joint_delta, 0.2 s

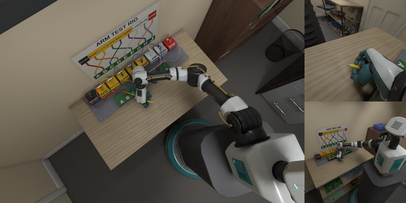R joints 7 57 77 101 -91 -56, 332 -445 15, -36 27 -89, 60 80 0, 1, tips 18 35 106, 20 57 107, 7 44 68, -9 41 61, -21 40 55. Torso joints 312. Base. Camera 385 -243 1096, -7 -18 -98, -96 30 1

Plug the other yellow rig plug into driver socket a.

R483536533540511523499t500504498i499496498m500500497r499500498l500501498
